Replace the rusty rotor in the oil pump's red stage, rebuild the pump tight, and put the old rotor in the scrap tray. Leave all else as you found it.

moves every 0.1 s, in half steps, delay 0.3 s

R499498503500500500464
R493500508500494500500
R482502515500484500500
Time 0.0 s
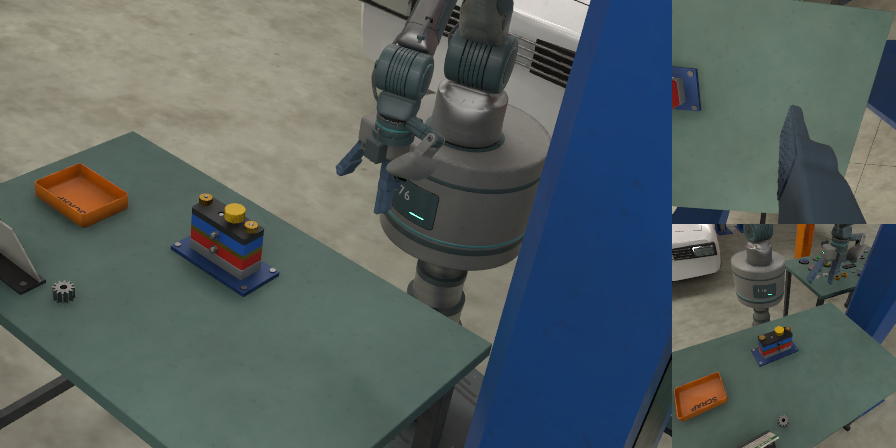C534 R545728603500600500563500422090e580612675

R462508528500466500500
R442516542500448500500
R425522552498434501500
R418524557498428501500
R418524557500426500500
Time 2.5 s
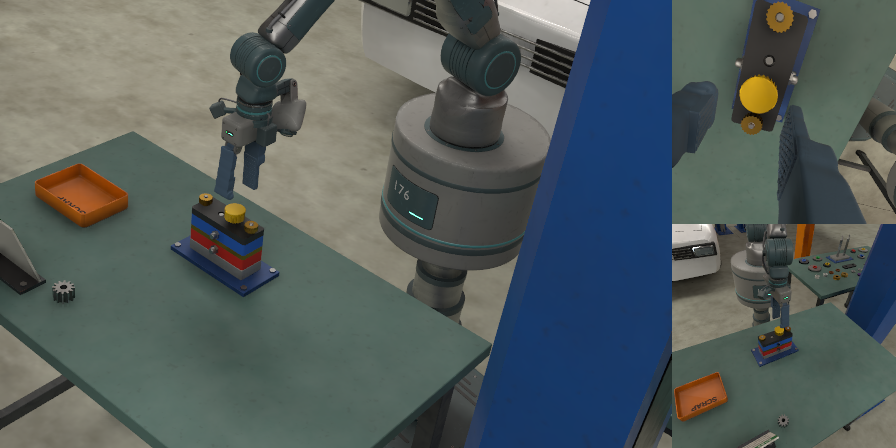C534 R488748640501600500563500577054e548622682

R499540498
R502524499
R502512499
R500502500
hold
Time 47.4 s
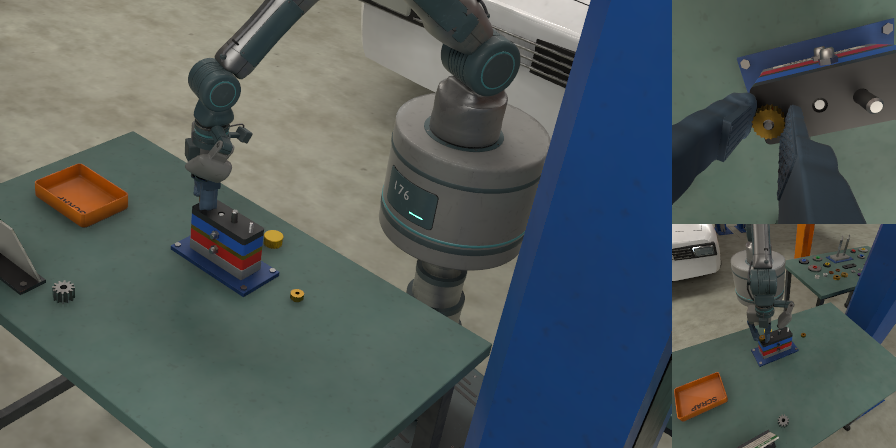C534 R469764644500600500544500410024e532636679

R505496511500386500500
R501496513500388500500
R499496512500388500500
R497496512500386500500
R496496511500386500500
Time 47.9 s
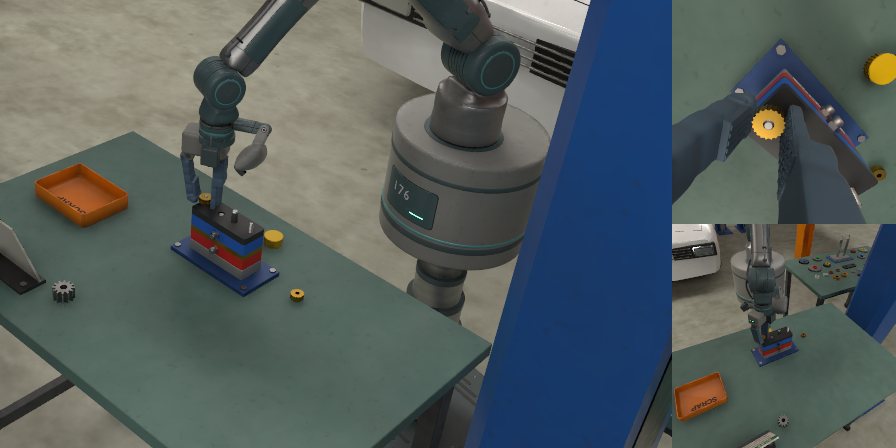C534 R471764647500600500600500492024e533635680

R493496510500388500500
R492496506501388502500
R491496504501386502500
R490496502498388501500
R491496500498402501500
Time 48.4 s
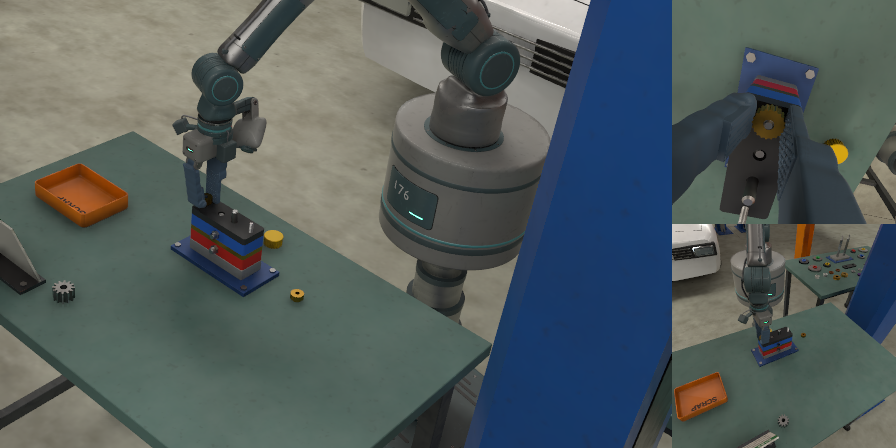C534 R470764650501600500558500582024e532635682

R493496499499420503500
R497496499499452503500
hold
R502496499
hold
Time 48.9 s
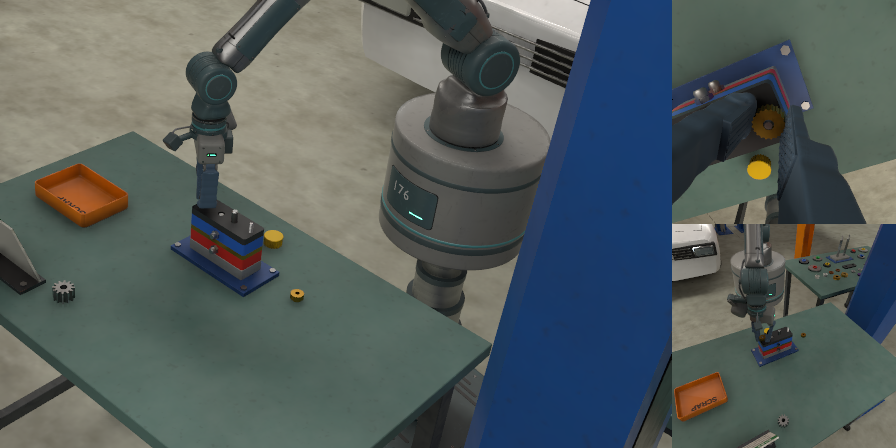C534 R467764650500600500474500597024e531636682

hold
hold
hold
R501494497
hold
hold
R503498501500500500500
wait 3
R503498501500500500510
R503498501500500500509
hold
hold
R504496500500512500500
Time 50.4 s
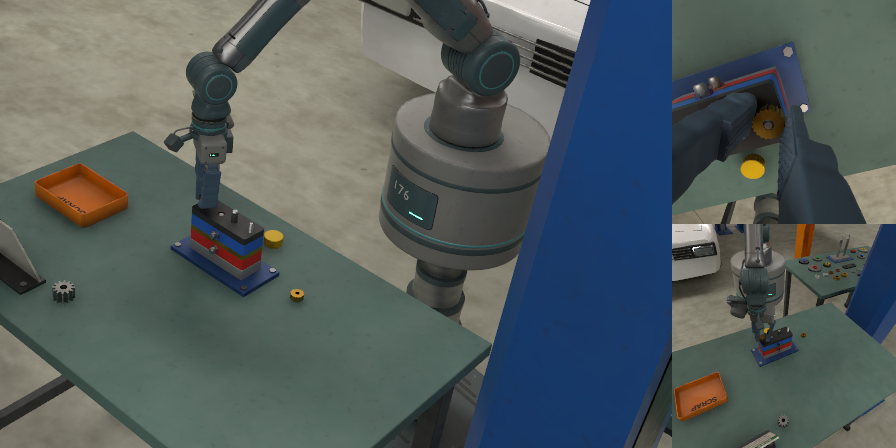C534 R467764650500600500472500596024e531636682

R508494503500544500500
R511494504500576500500
R513496500500602500500
R516498497500616500500
R516498493500620500500
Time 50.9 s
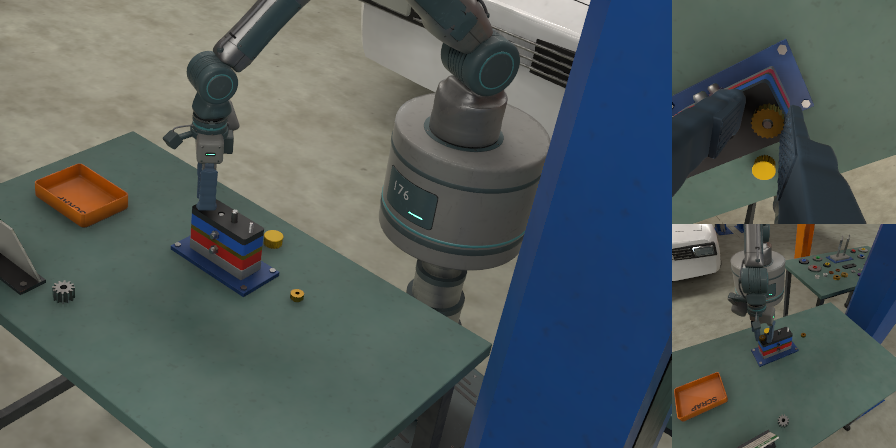C534 R468764651500600500493500600033e531635682

R514496492500620500500
R512496488500620500500
R509498487500620500500
R507498486500620500500
R502498486500622500500
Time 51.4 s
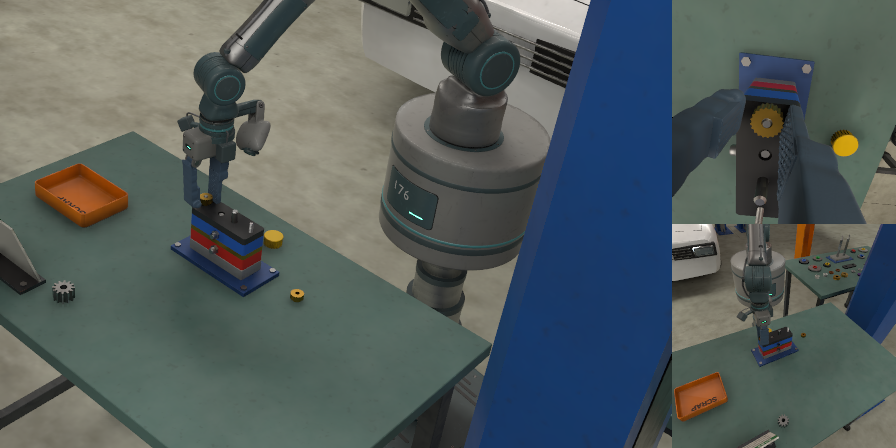C534 R471763649500600500589500546033e533634682

R498496486500622500500
R496498486500620500500
R492498488498620501500
R491498491498620501500
R489496494500620500500
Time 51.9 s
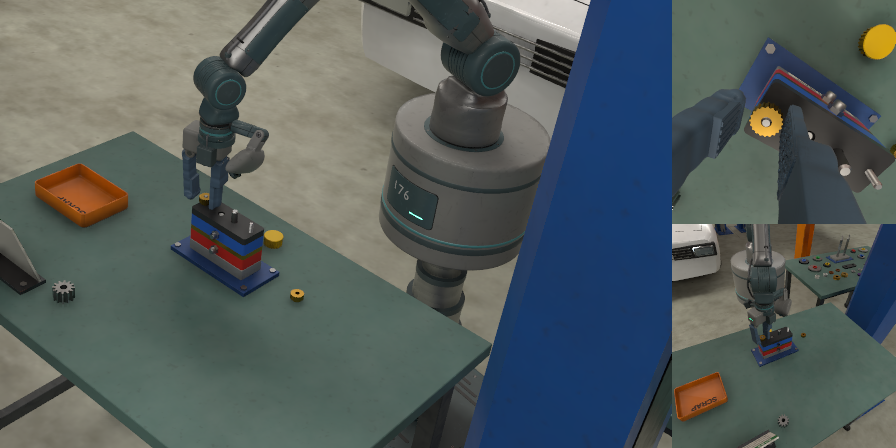C534 R471763645500600501587500450033e533635680

R488498497500620500500
R487498501500620500500
R486498504500620500500
R488498508500622500500
R489498509501622502500
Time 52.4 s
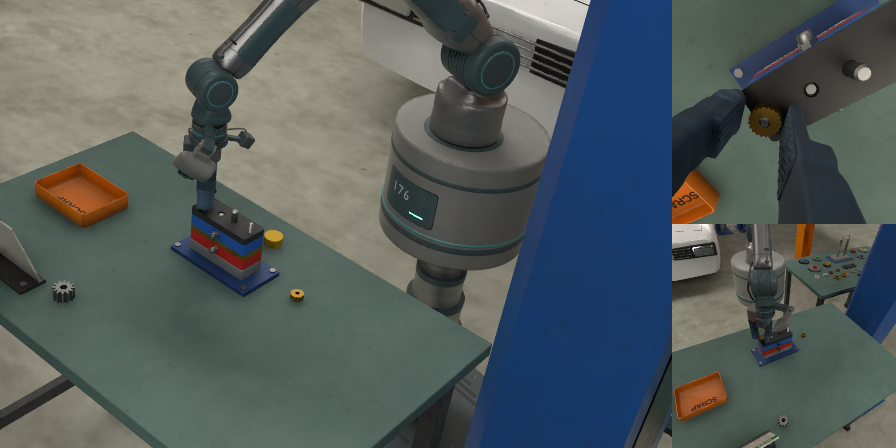C534 R467764643501600500484500401033e531637679

R492496512501620502500
R497496512500620500500
R500496515500620500500
R501498517500620500500
R505498515500620500500
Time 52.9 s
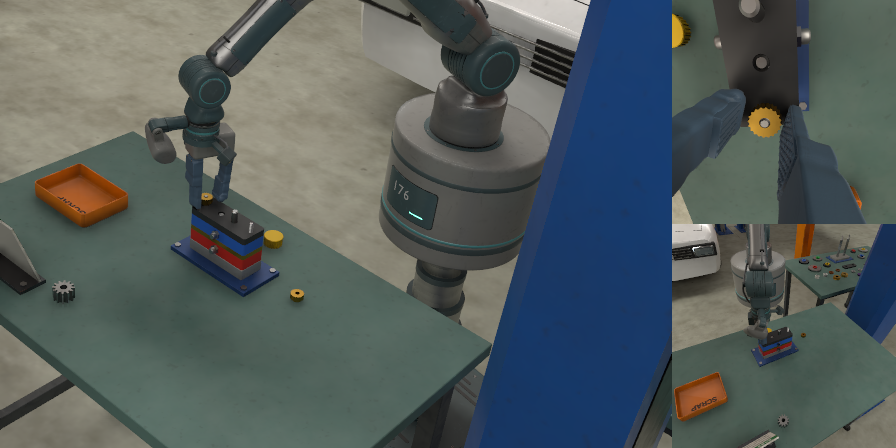C534 R464764646500600500404500470033e530638680

R508498514500614500500
R509498511502602499500
R510498507502578499500
R507498501500540500500
R505498498500512500467
